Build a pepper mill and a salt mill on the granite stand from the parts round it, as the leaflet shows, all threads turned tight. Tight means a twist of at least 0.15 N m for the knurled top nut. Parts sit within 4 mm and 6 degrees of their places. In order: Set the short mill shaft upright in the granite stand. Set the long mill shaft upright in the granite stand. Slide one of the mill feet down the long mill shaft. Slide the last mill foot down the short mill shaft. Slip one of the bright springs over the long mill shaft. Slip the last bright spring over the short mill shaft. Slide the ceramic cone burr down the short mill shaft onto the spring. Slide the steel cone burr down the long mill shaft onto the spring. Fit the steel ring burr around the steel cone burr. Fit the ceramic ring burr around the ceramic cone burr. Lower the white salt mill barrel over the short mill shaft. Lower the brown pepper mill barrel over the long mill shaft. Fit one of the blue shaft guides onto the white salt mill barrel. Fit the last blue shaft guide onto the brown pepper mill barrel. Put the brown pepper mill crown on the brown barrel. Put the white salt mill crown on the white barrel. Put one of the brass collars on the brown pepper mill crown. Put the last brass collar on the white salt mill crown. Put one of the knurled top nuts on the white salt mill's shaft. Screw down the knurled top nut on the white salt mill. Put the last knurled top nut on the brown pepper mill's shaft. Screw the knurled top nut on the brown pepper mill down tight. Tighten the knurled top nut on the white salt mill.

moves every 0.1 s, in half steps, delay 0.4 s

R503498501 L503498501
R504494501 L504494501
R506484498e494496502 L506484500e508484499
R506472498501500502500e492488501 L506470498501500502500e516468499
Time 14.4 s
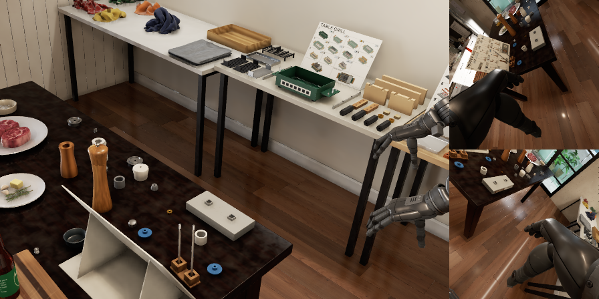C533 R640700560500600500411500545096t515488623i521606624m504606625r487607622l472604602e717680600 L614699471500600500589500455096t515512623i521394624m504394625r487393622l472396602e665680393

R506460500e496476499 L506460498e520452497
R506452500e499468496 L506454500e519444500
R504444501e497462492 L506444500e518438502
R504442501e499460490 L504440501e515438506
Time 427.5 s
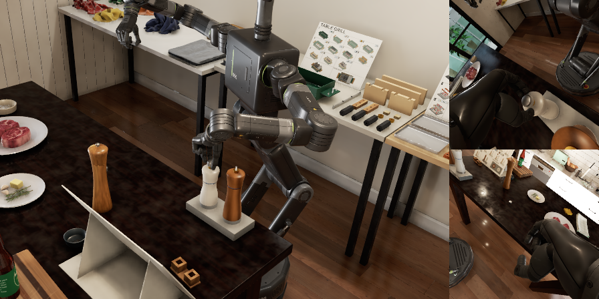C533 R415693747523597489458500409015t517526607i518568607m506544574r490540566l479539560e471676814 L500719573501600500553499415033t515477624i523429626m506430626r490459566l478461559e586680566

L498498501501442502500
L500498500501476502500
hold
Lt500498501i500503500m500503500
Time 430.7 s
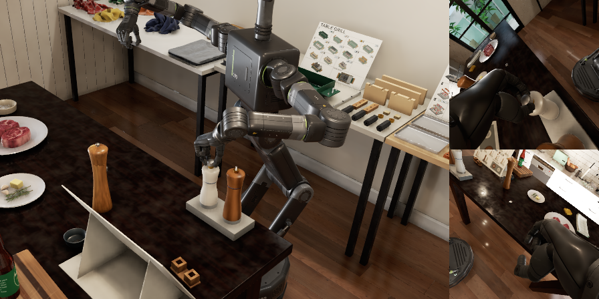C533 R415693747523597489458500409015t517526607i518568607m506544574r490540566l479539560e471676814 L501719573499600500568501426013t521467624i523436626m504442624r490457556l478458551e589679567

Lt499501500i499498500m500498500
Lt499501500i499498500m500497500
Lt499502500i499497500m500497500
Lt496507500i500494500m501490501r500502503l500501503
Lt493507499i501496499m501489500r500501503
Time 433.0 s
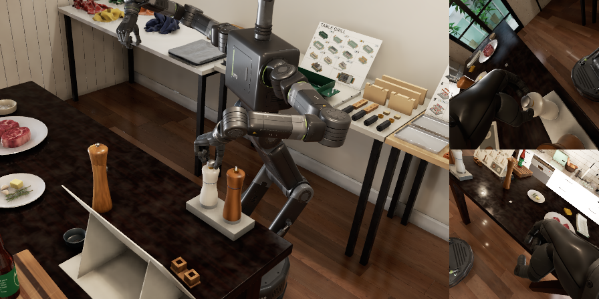C533 R415693747523597489458500409015t517526607i518568607m506544574r490540566l479539560e471676814 L501719573500600500568500427033t515477624i523429625m506429625r490460566l478461560e590679567

L499498503500406500500e536484517
L496500501501410502500
L496498499499440503500
L497498499501482502500
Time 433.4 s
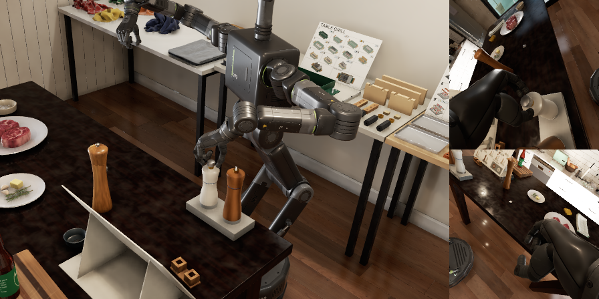C533 R415693747523597489458500409015t517526607i518568607m506544574r490540566l479539560e471676814 L501719573501600500597499477033t515477624i523429625m506429625r490460566l478461560e600673572

L499498498500506500500
hold
hold
L500500500
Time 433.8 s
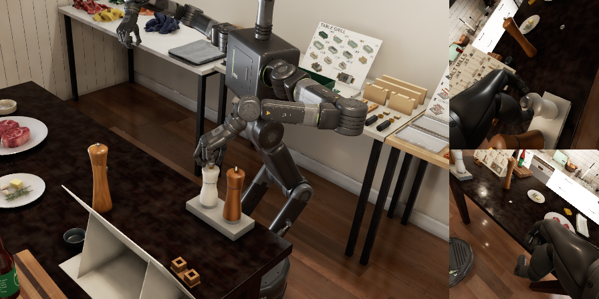C533 R415693747523597489458500409015t517526607i518568607m506544574r490540566l479539560e471676814 L500719574500600500598500518033t515477624i523429625m506429625r490460566l478461560e603672573

hold
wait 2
L497500499
hold
hold
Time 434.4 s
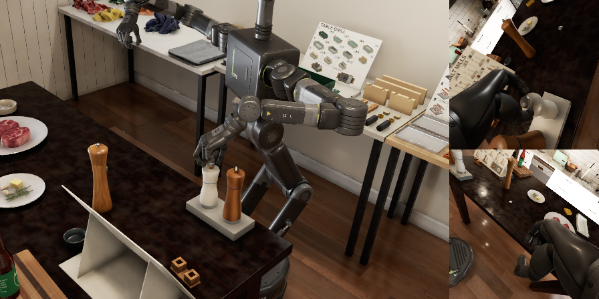C533 R415693747523597489458500409015t517526607i518568607m506544574r490540566l479539560e471676814 L501719573500600500599500515033t515477624i523429625m506429625r490460566l478461560e603672573

L500500500i500499500
Lt500496500i500504500m500504500
hold
Lt500496500m500504500
Lt500496500i500504500m500504500
Lm500504500
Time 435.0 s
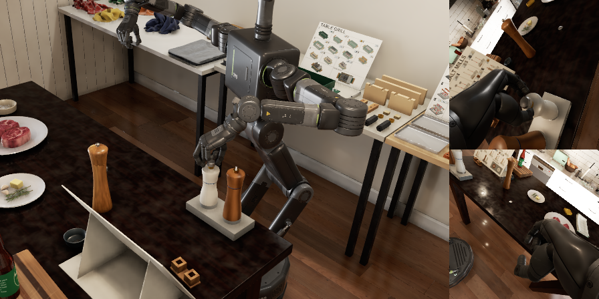C533 R415693747523597489458500409015t517526607i518568607m506544574r490540566l479539560e471676814 L500719573500600500599500515031t515476624i523430625m506430625r490460566l478461560e602672573

Lt500499500i500504500m500504500
Lt500502500i500504500m500501500
Li500504500m500499500
Li500504500
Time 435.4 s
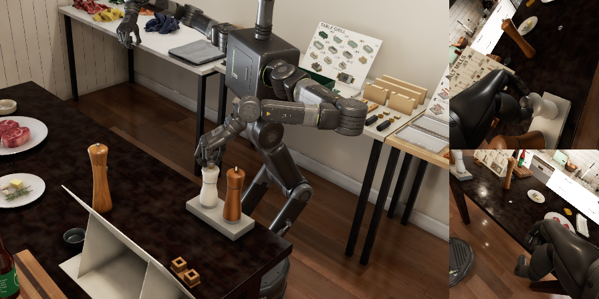C533 R415693747523597489458500409015t517526607i518568607m506544574r490540566l479539560e471676814 L501719573500600500599500515022t515472624i523435625m506435625r490460566l478461560e603672573

Li500504500
Li500505500
Lt501492498i500502499m500503499
Lt501483496i499505498m500507498r500500497l501499498
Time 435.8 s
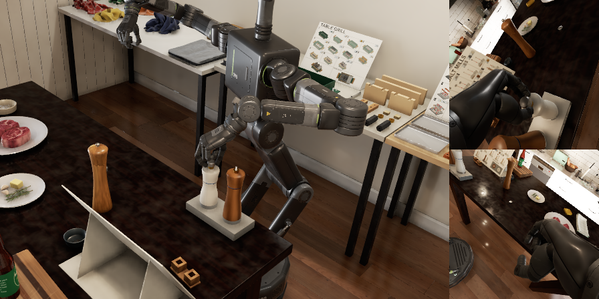C533 R415693747523597489458500409015t517526607i518568607m506544574r490540566l479539560e471676814 L500719573500600500599500515021t515474624i523440625m506435625r490460566l478461560e603672573

L499500498t502482495i499506497m500507497
L499500498500510500500t501483495i498509496m500507497r500500497l501500497
L499498498500524500500t502481494i498511496m500509497r500500497l500500498
L500498500500534500500t502477492i498512495m499510496r500500497l500500498
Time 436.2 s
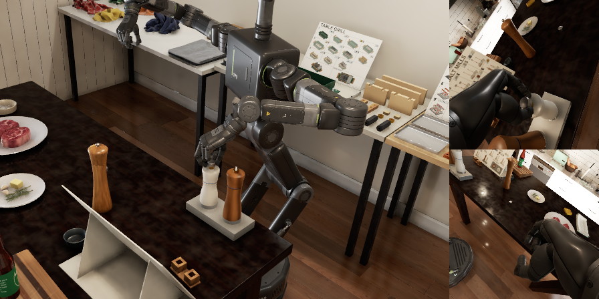C533 R415693747523597489458500409015t517526607i518568607m506544574r490540566l479539560e471676814 L500719573500600500599500515017t515471624i524441625m506437625r490460565l479461559e602672573

L499498498500536500500r500500497l500500498
L499498498500538500500t500474490i497515494m499511495r500500497l501499498
L500498500500538500500t499472489i497517494m500512495l501499498
L500498500500528500500t499469487i496518493m500514494r500499497l500499498
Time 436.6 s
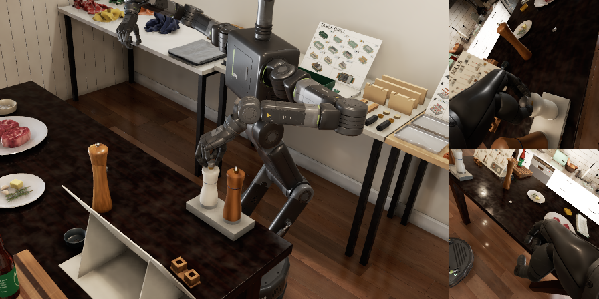C533 R415693747523597489458500409015t517526607i518568607m506544574r490540566l479539560e471676814 L501719573500600500600500501016t517470624i524441625m506438624r490460561l479460556e602673573

L497498499500514500500t499468486m501516493l500500498
Lt498469486l500499498
Lm500516492r499499499
L499500498
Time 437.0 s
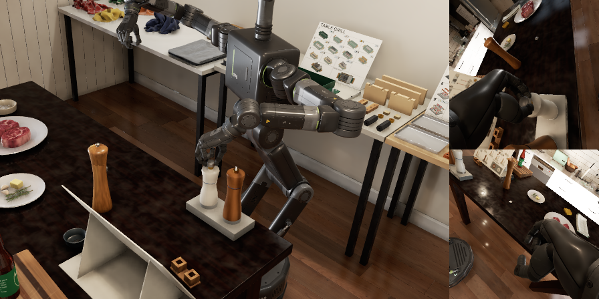C533 R415693747523597489458500409015t517526607i518568607m506544574r490540566l479539560e471676814 L501719573500600500597500477012t519468624i524444625m505438624r490460558l479459553e601673572

L499500498500504500500
L499500498500514500500t497469486m501517492r500498499
L499500498502524499500
L499500498502528499500t495470486
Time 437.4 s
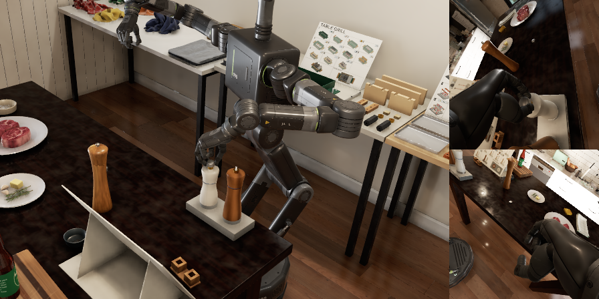C533 R415693747523597489458500409015t517526607i518568607m506544574r490540566l479539560e471676814 L501719573500600500597500476012t519468624i523444625m505438625r490459557l479459551e600674572

L499500498500528500500
Lt504479490i498513495m499507498
Lt505479490
Lt501507505i503498502m501497505r500503510l500503509
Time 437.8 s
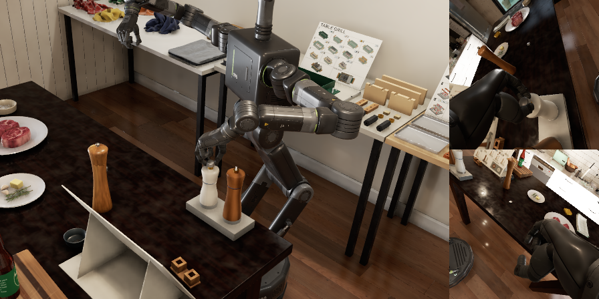C533 R415693747523597489458500409015t517526607i518568607m506544574r490540566l479539560e471676814 L501719574500600500594500465000t517459621i522450622m506442623r490457556l478458551e599674571

Lt501505504i504500501m501497504
Lt500503503i503502501m501500503
Lt500499502m500503501
Lt501488496i498506498m499506497r500500499l501499499
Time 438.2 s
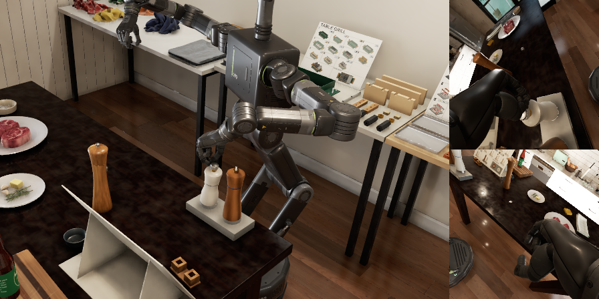C533 R415693747523597489458500409015t517526607i518568607m506544574r490540566l479539560e471676814 L500719573500600500590500456000t515456621i521447624m505449622r490458558l479460553e597675570

Lt503474488i496513494m499513493r500500497l501500497
L499498503t504467482i495517492m499516490l501499497
L496498506t503477489i497514494m498512494r500500497l501499497
L494498508t501486494i498508497m498506497r500500497l501499497
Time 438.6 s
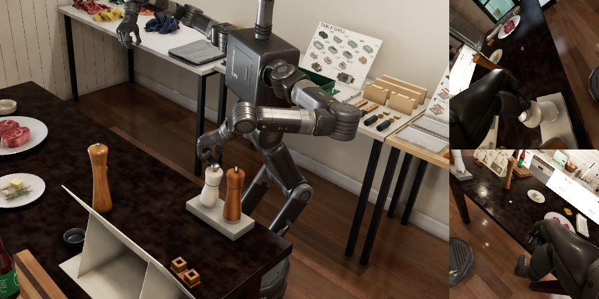C533 R415693747523597489458500409015t517526607i518568607m506544574r490540566l479539560e471676814 L501719573500600500590500456000t515457624i524449626m506449625r490460565l478461560e597675570

L493498509t500496498i498503499m498502500
L493498509t499501500i500501500m498499501r500500497l500500498
L493498509t500500499m499500500r500499498l500500498
L493498509i500502499l500499499
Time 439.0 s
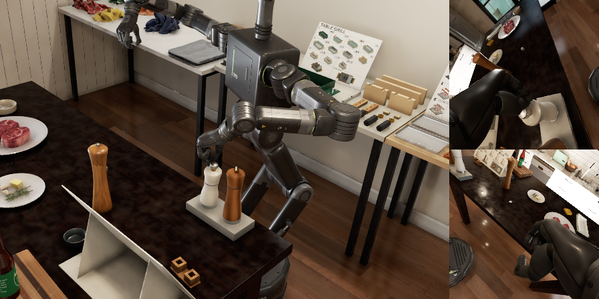C533 R415693747523597489458500409015t517526607i518568607m506544574r490540566l479539560e471676814 L500719574500600500590500456000t516454623i524449626m508451625r490460561l479460556e597675570

L493498509r500499500
L493498509r500499501l500500501
L493498509
L493498509
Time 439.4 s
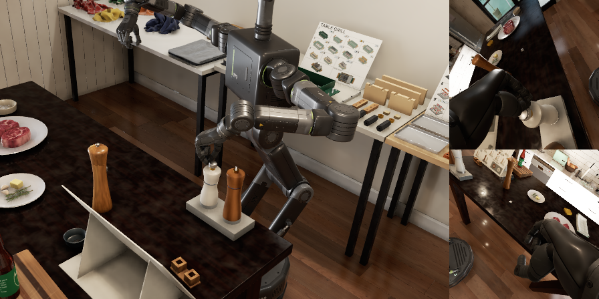C533 R415693747523597489458500409015t517526607i518568607m506544574r490540566l479539560e471676814 L499719576500600500590500456000t516456623i524448626m505450625r490459559l479460553e596676569

L493498509r500500501
L495498510
L495498510l500500501
hold
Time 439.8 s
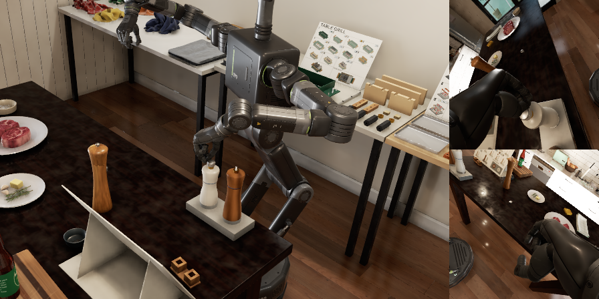C533 R415693747523597489458500409015t517526607i518568607m506544574r490540566l479539560e471676814 L497719578500600500590500456000t516457623i525449625m505450625r490459560l478460554e594676569

Lm501501500
hold
Li499502500
hold
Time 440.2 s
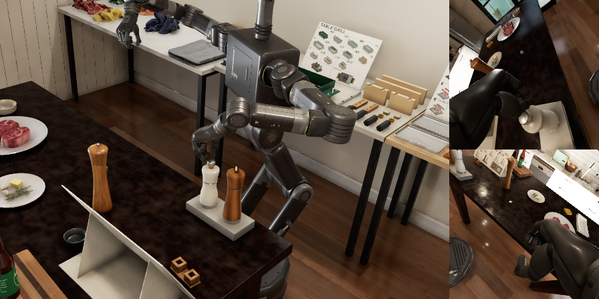C533 R415693747523597489458500409015t517526607i518568607m506544574r490540566l479539560e471676814 L496719580500600500590500456000t516457623i525449625m505450625r490459560l478460555e593677568

L500496500
L500488500
L498476501i499502499
L494460502
L478460510t500499500m500499500
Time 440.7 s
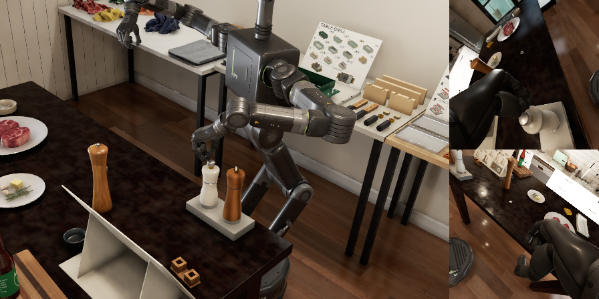C533 R415693747523597489458500409015t517526607i518568607m506544574r490540566l479539560e471676814 L496718580500600500590500456000t516457623i525449626m506450625r490459560l478460555e593677568

L452490525500496500500t500506501i501492501m500492501r500500502l501500501
L425522539500494500500t500517501i501484501m500483501r500501504l501501503
L410540546500492500500t500521500i501481500m500482500r500501505
L406544547500492500500t500516500i499485500m500486500l500501503
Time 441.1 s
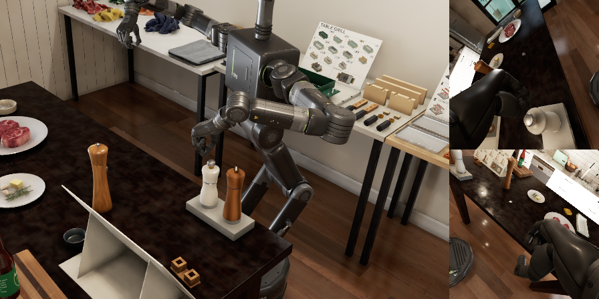C533 R415693747523597489458500409015t517526607i518568607m506544574r490540566l479539560e471676814 L495712581500600500590500456000t516457623i524449626m506450625r490459560l478460555e591678567

L409544549500494500500t500508500i499493499
L409544549500494500500t499502501i499498499m500497500e404532497
L409542549498492501500
L408542547499492503500
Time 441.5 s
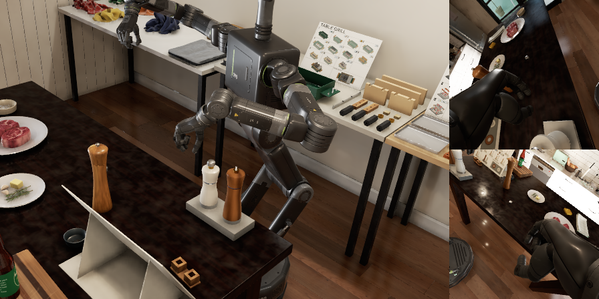C533 R415693747523597489458500409015t517526607i518568607m506544574r490540566l479539560e471676814 L480717588500600500592500460027t516474624i525432626m506433626r491460565l479461558e579683564

L411542548501492502500
L411544548501492502500
L410544546498492501500
L408544547498490501500
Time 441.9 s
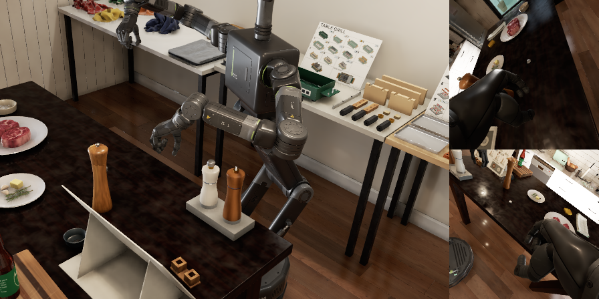C533 R415694747523597489458500409015t517526607i518568607m506544574r490540566l479539560e471676814 L461726598501600500594499465036t515479625i524428625m506428626r490460566l479461559e558690564

L411544548501490502500
L413542547501492502500
L412544545499494503500
L410542546499494503500e417516561
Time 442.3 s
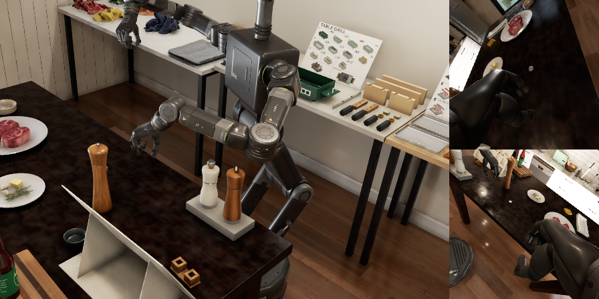C533 R415694747523597489458500409015t517526607i518568607m506544574r490540566l479539560e471676814 L440736609501600500596499471035t515479625i524428625m506428626r490460566l479461559e534698571

L414542545499492503500e422510563
L423540540
L439540532500494500500
L458534519
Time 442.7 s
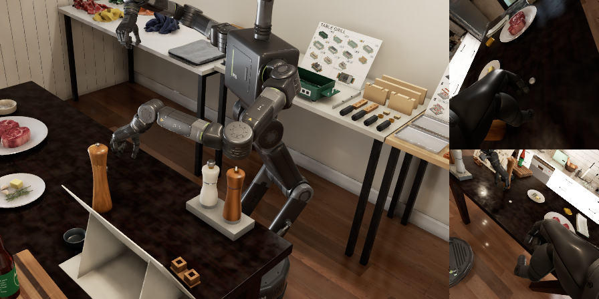C533 R414694747523597489458500409015t517526607i518568607m506544574r490540566l479539560e471676814 L422745619501600500597500475035t515479625i524428625m506428626r490460566l479461559e517702581

L479526507
L496518499
L504510499
L504502499
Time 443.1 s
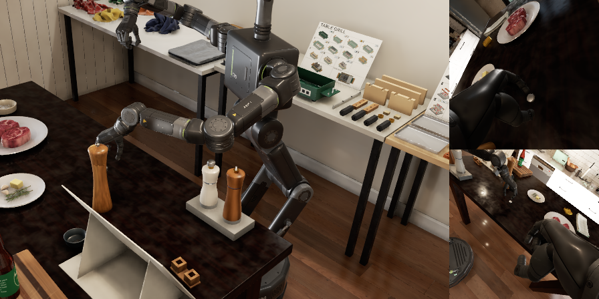C533 R414694747523597489458500409015t517526607i518568607m506544574r490540566l479539560e471676814 L408753626501600500598499479035t515479625i524428625m506428626r490460566l479461559e505704593

hold
hold
hold
hold
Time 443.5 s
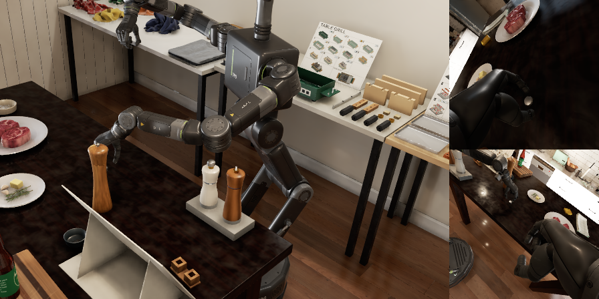C533 R415694747523597489458500409015t517526607i518568607m506544574r490540566l479539560e471676814 L407756626501600500598499479035t515479625i524428625m506428626r490460566l479461559e505705594

hold
L506494498
hold
hold
hold
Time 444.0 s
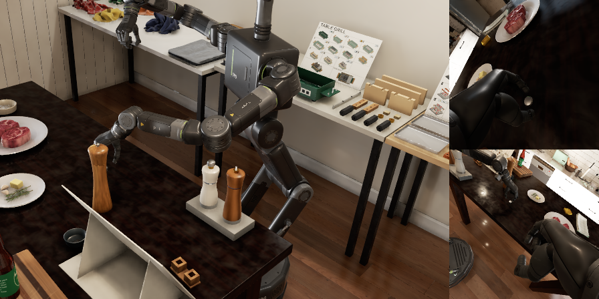C533 R414694747523597489458500409015t517526607i518568607m506544574r490540566l479539560e471676814 L407756627501600500598500479035t515479625i524428625m506428626r490460566l479461559e505706594

L497502497
L492508496
L487518494499498503500
L485526493
L489528493
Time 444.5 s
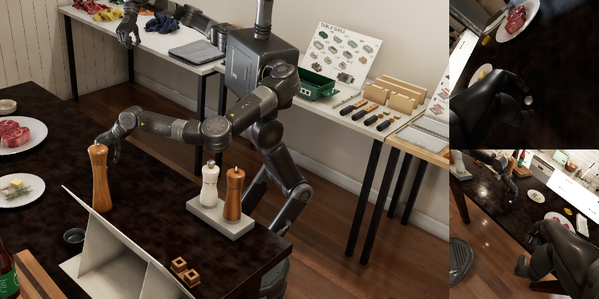C533 R414694747523597489458500409015t517526607i518568607m506544574r490540566l479539560e471676814 L408756626500600500598500479035t515479625i524428625m506428626r490460566l479461559e505705594

L497526497
L501522497
L504516499
L502508499
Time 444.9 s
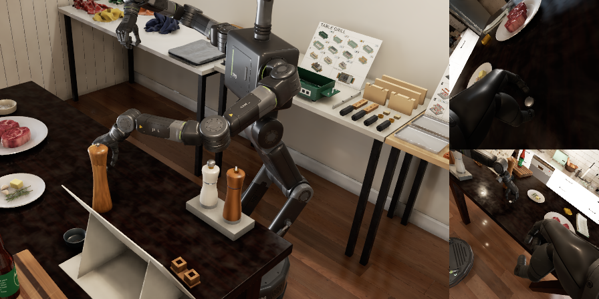C533 R414694747523597489458500409015t517526607i518568607m506544574r490540566l479539560e471676814 L404760625500600500598500480035t515479625i524428625m506428626r490460566l479461559e503707597

hold
hold
hold
Lt500495500i500502500m500503500
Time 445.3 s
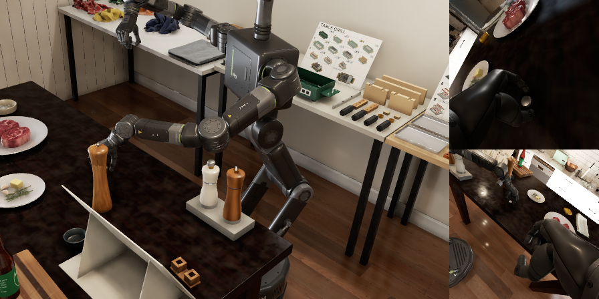C533 R414694747523597489458500409015t517526607i518568607m506544574r490540566l479539560e471676814 L404765625500600500598500480035t515479625i524428625m506428626r490460566l479461559e503709598

Lt500493500i500505500m500506500
Lt500493499
Lt500494499i500505500m500506499
Lt500495500i500505500m500506500
Lt500501500i500505500m500503500
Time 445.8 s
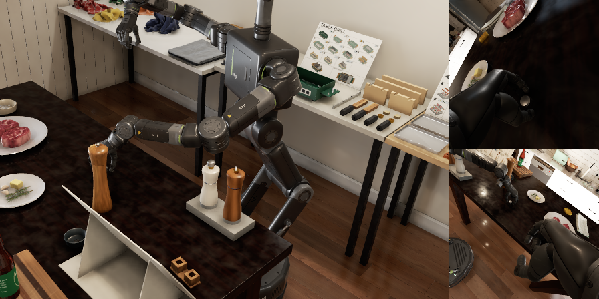C533 R414694747523597489458500409015t517526607i518568607m506544574r490540566l479539560e471676814 L404765625500600500598500480032t515476625i524429625m506430626r490460566l479461559e503709599

Lt500502500i500505500m500500499
L504498499i500505500m500499499
Li500505500
Lt500495499i499501499m500502499
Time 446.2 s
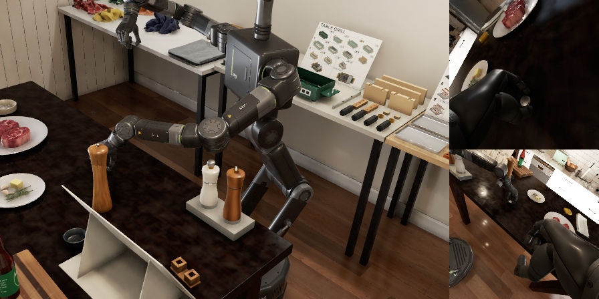C533 R414694747523597489458500409015t517526607i518568607m506544574r490540566l479539560e471676814 L404765625499600500598500480020t515471625i524436625m506436626r490460566l479461559e503709599

Lt501490498i499502499m500504499r500500498l500500499
Lt501490498m500504499r500500497l501500497
L502496499i499504499m500504499
L502488499t501491497i499505498m500505498r500500497l501499497
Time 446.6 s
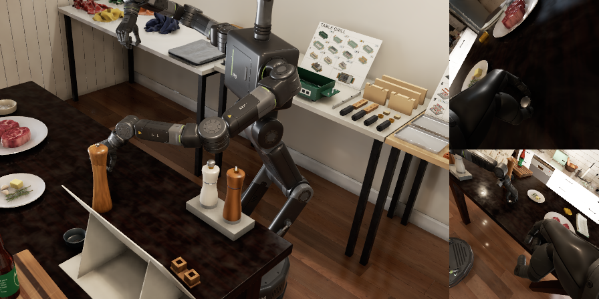C533 R414694747523597489458500409015t517526607i518568607m506544574r490540566l479539560e471676814 L404765625499600500598500480021t515473625i524440626m506435625r490460566l479461559e503709598

L506476498t501489497i499506498m500506498r500500497
L521462488l500500498
L538452476r499500497l500500498
L558440461l500500498e546476437
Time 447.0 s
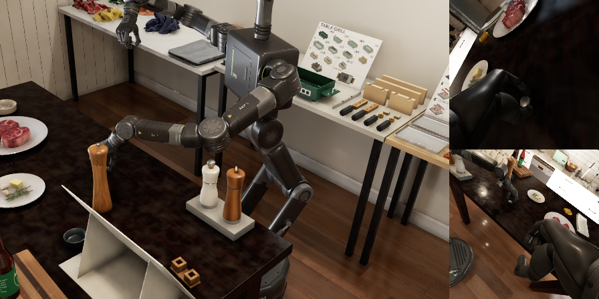C533 R414694747523597489458500409015t517526607i518568607m506544574r490540566l479539560e471676814 L404765625500600500598500480018t515470624i524439625m506436625r491460563l479461557e503709598

L573432454t501488497m500506498r500499497l500499498e558470429
L580428449t501486496i499507498m500507497l500499498
L582424448t501484495m499508497r500499498
L583424448r499499499l500499499
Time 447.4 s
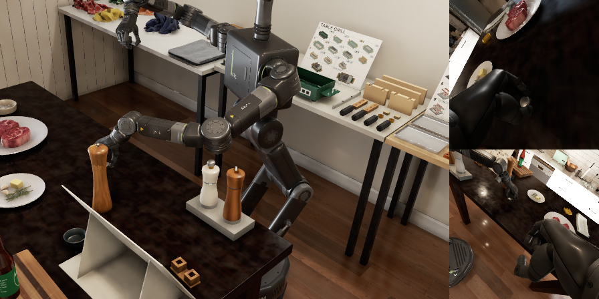C533 R414694747523597489458500409015t517526607i518568607m506544574r490540566l479539560e471676814 L409757622499600499598501480017t515470624i524440625m506436625r490460560l479460554e509706590

L583428448
L585430447t501485496m500508497r500499499
L587432444
L590436441
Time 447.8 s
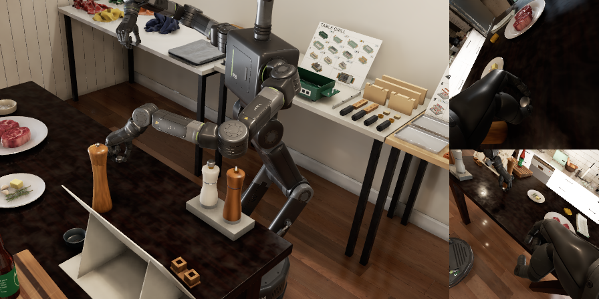C533 R415694747523597489458500409015t517526607i518568607m506544574r490540566l479539560e471676814 L422744613499600499598501480016t515470624i524440625m506437625r490459557l479459552e519701579

L592442441
L595444439
L595450439e597462479
L595454439
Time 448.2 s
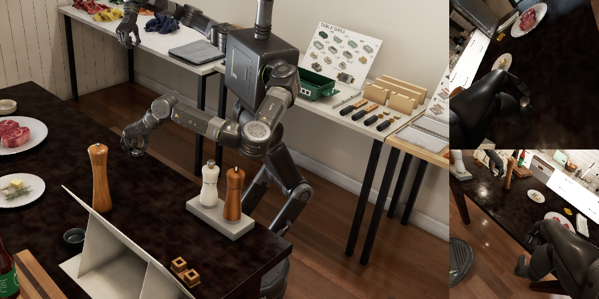C533 R414694747523597489458500409015t517526607i518568607m506544574r490540566l479539560e471676814 L441729601499600499598501480016t515469624i524440625m506437625r490458556l478459551e540694568

L598458436
L600464435
L598468436
L598470436
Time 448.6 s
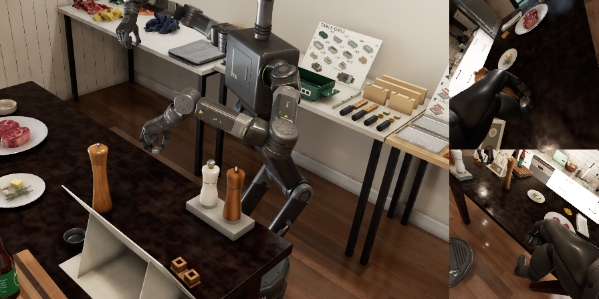C533 R415694747523597489458500409015t517526607i518568607m506544574r490540566l479539560e471676814 L457720591499600499598501480016t515469624i524440625m506437625r490458556l478459551e554689564

L598472434
L597474437
L598472434
L597472437t500491497i499505498m500506497r500499499
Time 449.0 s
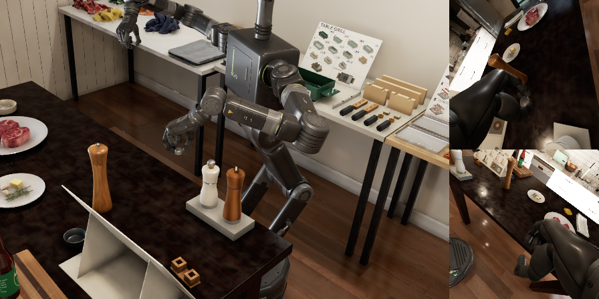C533 R415693747523597489458500409015t517526607i518568607m506544574r490540566l479539560e471676814 L480711577499600499598501480016t515469624i524440625m506437625r490458556l478459551e581681565

L593474440
L580478449m500506498
L565484456t500489497i499504499
L541496471e522498514
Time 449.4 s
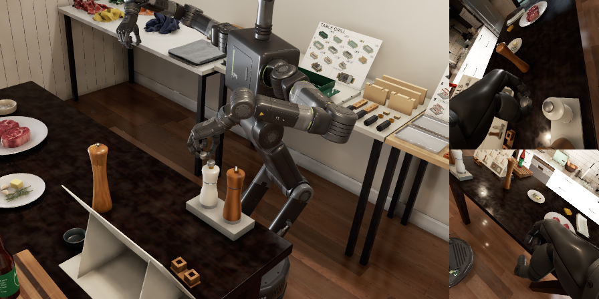C533 R415693747523597489458500409015t517526607i518568607m506544574r490540566l479539560e471676814 L497707565499600499598501480016t515469624i524440625m506437625r490458556l478459551e595675569

L520508485
L504508494
hold
hold
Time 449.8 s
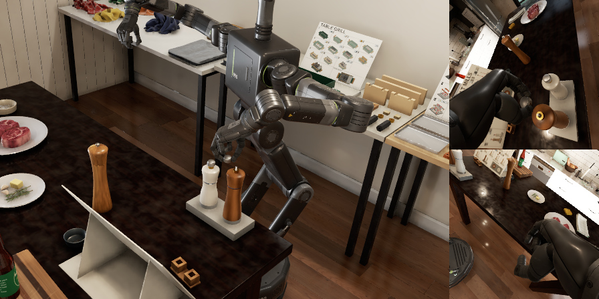C533 R415693747523597489458500409015t517526607i518568607m506544574r490540566l479539560e471676814 L516702554499600500598501480017t515470624i524440625m506437625r490457556l478459551e608670576

hold
hold
hold
L496500499
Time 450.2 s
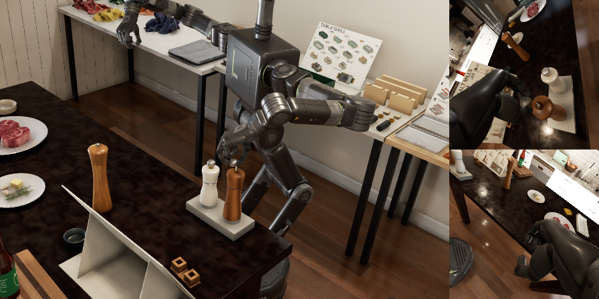C533 R415693747523597489458500409015t517526607i518568607m506544574r490540566l479539560e471676814 L517704553499600500598501480017t514470624i524440625m506437625r490457556l478459551e609671577

hold
hold
L498500501
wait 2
L506498504
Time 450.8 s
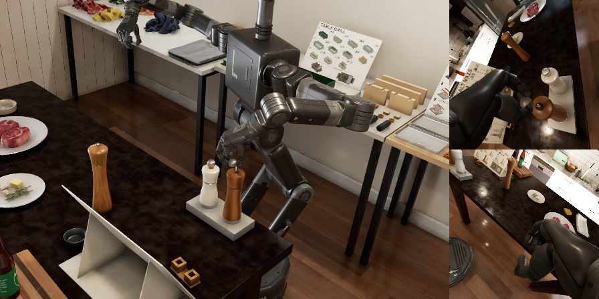C533 R415693747523597489458500409015t517526607i518568607m506544574r490540566l479539560e471676814 L516704553499600500598501480017t514470624i524440625m506437625r490457556l478459551e608671577

L511498509
L518500515
L521506518t502490498
L515512514
L506514504
L500514500
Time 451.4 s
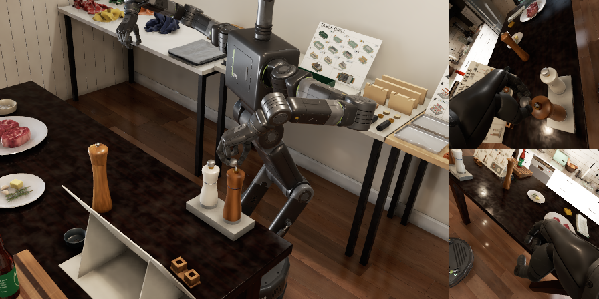C533 R415693747523597489458500409015t517526607i518568607m506544574r490540566l479539560e471676814 L518704554499600500598501480017t514470624i524440625m506437625r490457556l478459551e611670578

L497512499
L497508499t500489497
Lt500487496i499505498m500507497
Lt500485496i499506498
